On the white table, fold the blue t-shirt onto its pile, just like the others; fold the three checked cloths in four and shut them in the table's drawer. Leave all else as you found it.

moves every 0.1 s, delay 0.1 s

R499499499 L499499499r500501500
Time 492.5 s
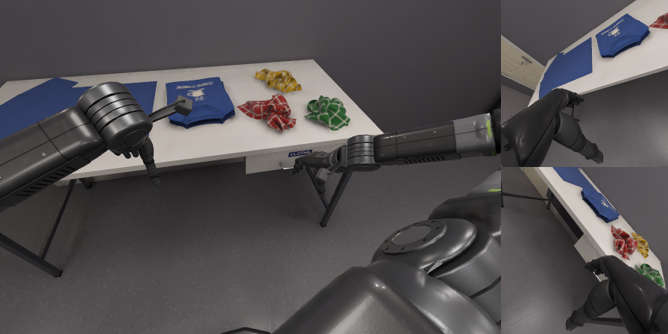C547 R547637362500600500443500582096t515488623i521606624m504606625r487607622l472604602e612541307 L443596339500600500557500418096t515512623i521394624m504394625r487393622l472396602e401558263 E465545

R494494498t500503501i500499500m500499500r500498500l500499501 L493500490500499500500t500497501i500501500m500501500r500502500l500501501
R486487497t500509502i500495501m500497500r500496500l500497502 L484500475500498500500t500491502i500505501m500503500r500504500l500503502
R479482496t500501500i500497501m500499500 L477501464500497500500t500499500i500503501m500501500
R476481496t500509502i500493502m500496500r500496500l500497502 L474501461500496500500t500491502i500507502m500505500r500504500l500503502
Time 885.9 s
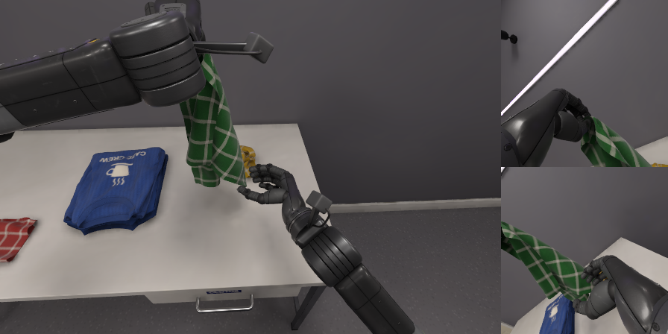C545 R500595334411517542543500590042t515518624i521575625m504576626r487576622l472578610e582630249 L475535361490567573509574433000t516457622i521444625m504446624r487449621l472446609e405539301 E497545

hold
hold
hold
hold
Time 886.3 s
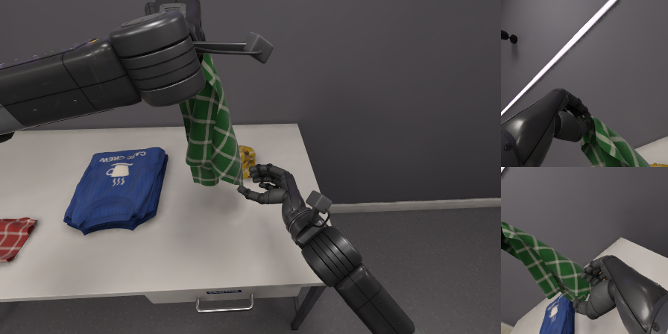C545 R500595334411517542543500590042t515518624i521575625m504576626r487576622l472578610e582630249 L475535361490567573509574433000t516457622i521444625m504446624r487449621l472446609e405539301 E497545

hold
hold
hold
hold
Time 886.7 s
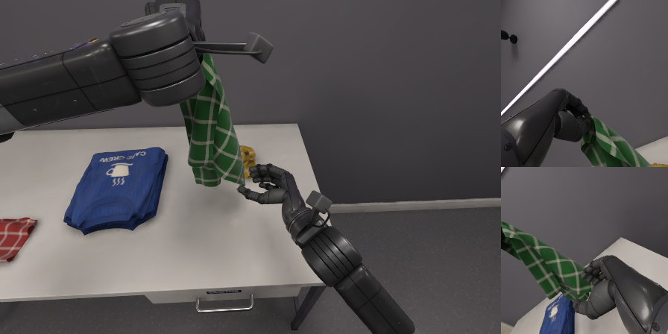C545 R500595334411517542543500590042t515518624i521575625m504576626r487576622l472578610e582630249 L475535361490567573509574433000t516457622i521444625m504446624r487449621l472446609e405539301 E497545

hold
hold
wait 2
R495496503496495502500
R489492506492490504500
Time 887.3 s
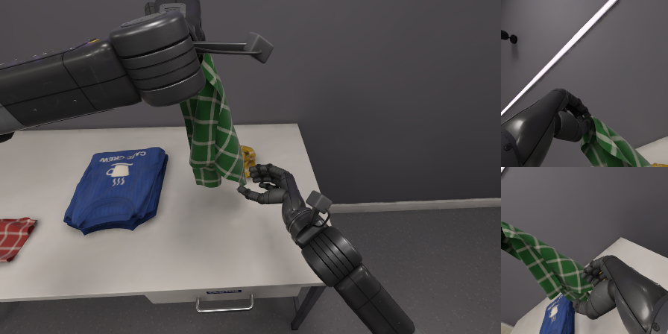C545 R500595334411517542543500590042t515518624i521575625m504576626r487576622l472578610e582630249 L475535361490567573509574433000t516457622i521444625m504446624r487449621l472446609e405539301 E497545

R487490509490487505500
R487490509491487505500
R488491509492488504500
R488492507493491503500
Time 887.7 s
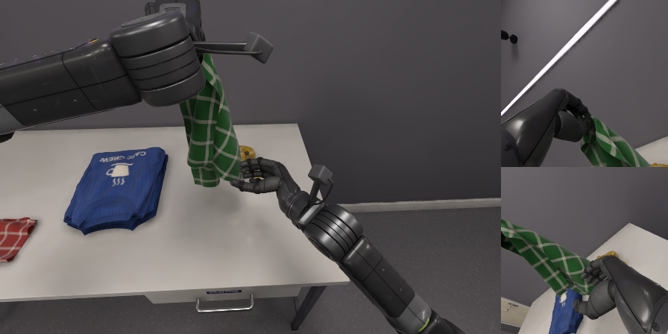C545 R495592336405515526528514595042t515518624i521575625m504576626r487576622l472578610e586626261 L475535361490567573509574433000t516457622i521444625m504446624r487449621l472446609e405539301 E497545

R488494506496494502500
R487496505
R488498505e490499511
R488498505e490499510
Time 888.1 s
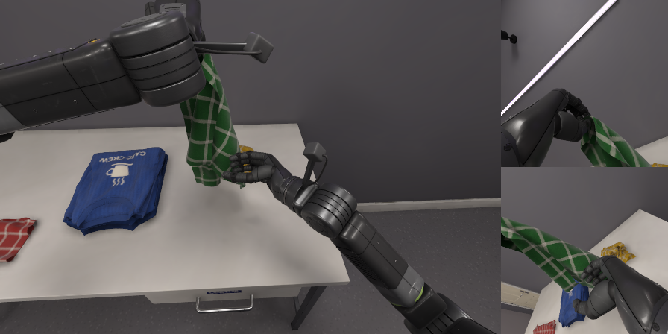C545 R490590339402514516518520596042t515518624i521575625m504576626r487576622l472578610e585623269 L475535361490567573509574433000t516457622i521444625m504446624r487449621l472446609e405539301 E497545

R489498506
R489498505
R489499504
R488499503
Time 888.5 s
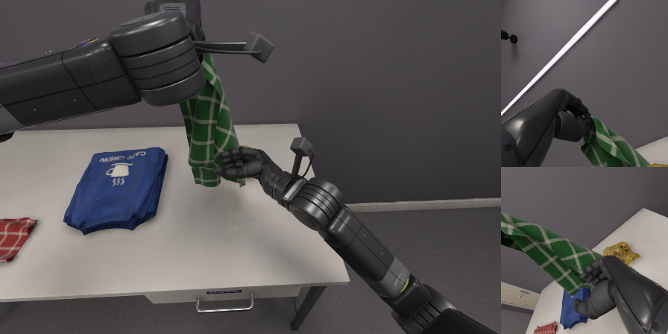C545 R485590342402514516518520596042t515518624i521575625m504576626r487576622l472578610e581622273 L475535361490567573509574433000t516457622i521444625m504446624r487449621l472446609e405539301 E497545

R489499502
R490499502
R490499501
R489498501
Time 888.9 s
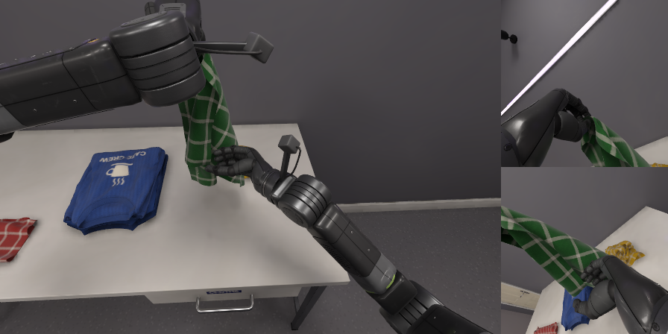C545 R480590343402514516519520596042t515518624i521575625m504576626r487576622l472578610e576623275 L476535361490567573509574433000t516457622i521444625m504446624r487449621l472446609e405539301 E497545

R489499502
R490499502
R494499500
R498499499
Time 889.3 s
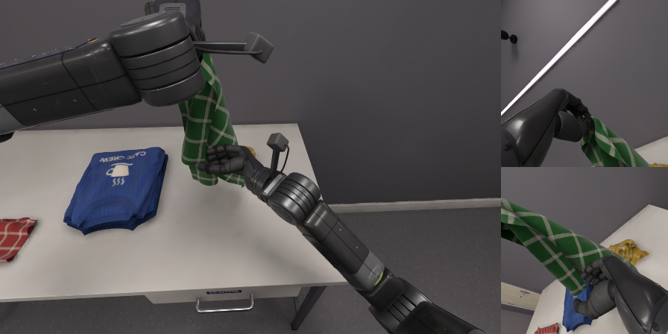C545 R476590344402514516518520596042t515518624i521575625m504576626r487576622l472578610e572623276 L475535361490567573509574433000t516457622i521444625m504446624r487449621l472446609e405539301 E497545

hold
hold
hold
hold
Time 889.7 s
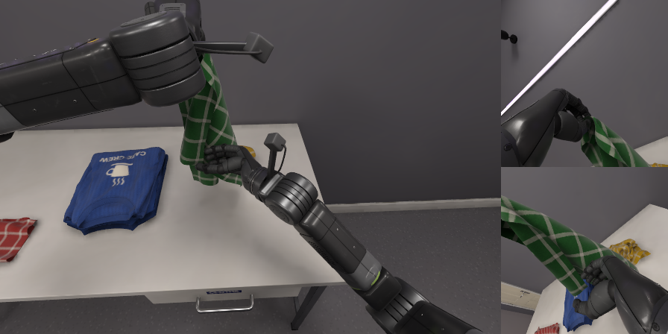C545 R475590345402514516519520596042t515518624i521575625m504576626r487576622l472578610e571624276 L475535361490567573509574433000t516457622i521444625m504446624r487449621l472446609e405539301 E497545

hold
hold
hold
hold
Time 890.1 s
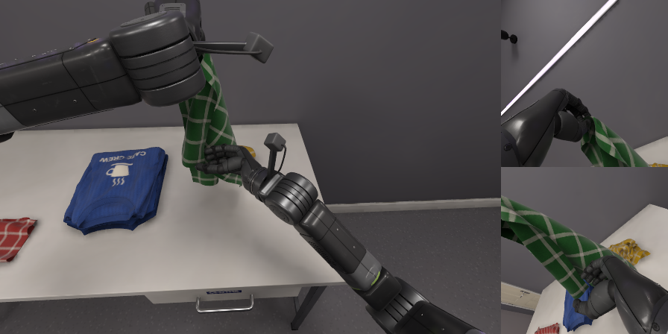C545 R475590345402514516519520596042t515518624i521575625m504576626r487576622l472578610e571624276 L475535361490567573509574433000t516457622i521444625m504446624r487449621l472446609e405539301 E497545

hold
hold
R497499499500497500500t500501500m500499500r500498500l500499500
R494500499500494500500t500500501r500499500
R493500498500493500500i500499500
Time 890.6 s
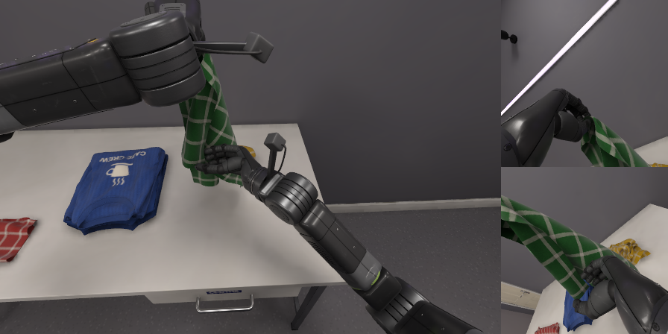C545 R475590344402514515517520596042t515518624i521575625m504575626r487576622l472578610e571623277 L475535361490567573509574433000t516457622i521444625m504446624r487449621l472446609e405539301 E497545

R493500498500493500500i500501500
R493500498500492500500t500501500i500499501
R493500498500492500500i500499500
R493499498500493500500i500499500
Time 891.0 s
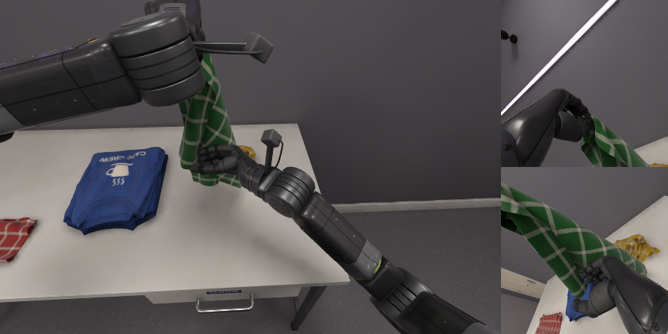C545 R472590344401514504507521598042t515518625i521576625m504575626r487575622l472577610e574620280 L475535361490567573509574433000t516457622i521444625m504446624r487449621l472446609e405539301 E497545

R494499498500493500500
R496500498
hold
hold
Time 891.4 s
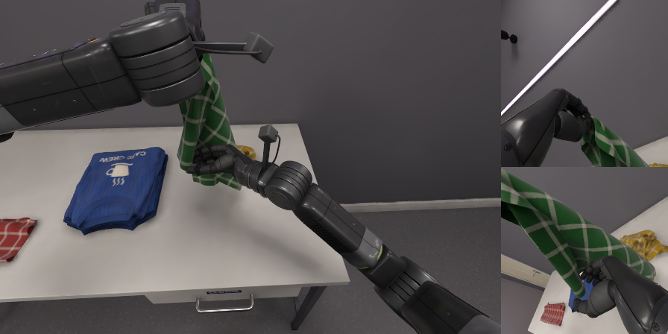C545 R469590343401514496498521598041t515519625i521574625m504575626r487575622l472577610e575617284 L475535361490567573509574433000t516457622i521444625m504446624r487449621l472446609e405539301 E497545

hold
hold
hold
hold
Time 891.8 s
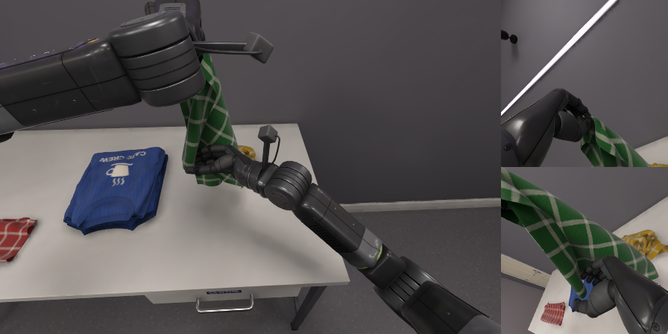C545 R469590343401514496498521598041t515519625i521574625m504575626r487575622l472577610e575617284 L476535361490567573509574433000t516457622i521444625m504446624r487449621l472446609e405539301 E497545

hold
hold
hold
hold
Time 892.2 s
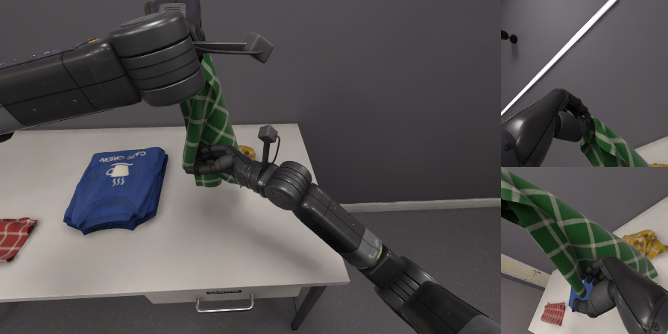C545 R469590343401514496498521598041t515519625i521574625m504575626r487575622l472577610e575617284 L475535361490567573509574433000t516457622i521444625m504446624r487449621l472446609e405539301 E497545

hold
hold
hold
hold
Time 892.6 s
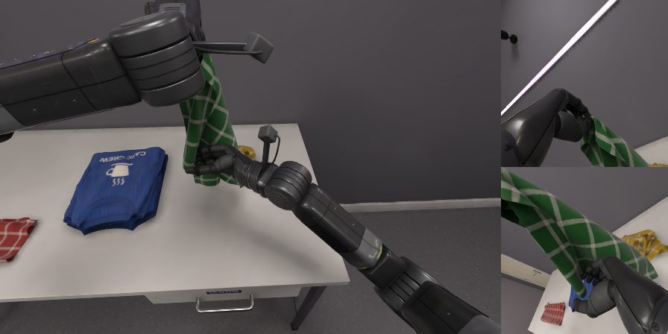C545 R469590343401514496498521598041t515519625i521574625m504575626r487575622l472577610e575617284 L475535361490567573509574433000t516457622i521444625m504446624r487449621l472446609e405539301 E497545

R502504499t500499500i500501500m500501500r500501500l500501500
R503509500t500498500i500502500m500502500r500502500l500502500e507499498
R504513500i500502500r500502500e508500496
R504512500r500502500
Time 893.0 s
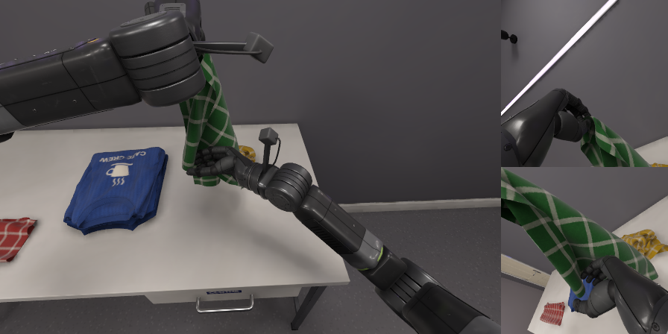C545 R469592343401514496498521598042t515518625i521575625m504576626r487576622l472578610e576618283 L476535361490567573509574433000t516457622i521444625m504446624r487449621l472446609e405539301 E497545

R504513500t500498500i500502500m500502500r500502500l500501499
R503512500l500502499
R503513500r500502500l500502500
R503513501t500498500i500502500m500501500
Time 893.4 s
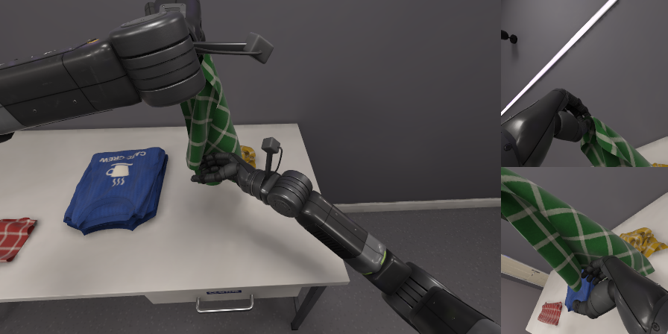C545 R471598344401514496498521598047t515516625i521578625m504578626r487578622l472580609e579618281 L476535361490567573509574433000t516457622i521444625m504446624r487449621l472446609e405539301 E497545

R503513501m500501500l500501500
R502512500i500501500
R501507499
hold
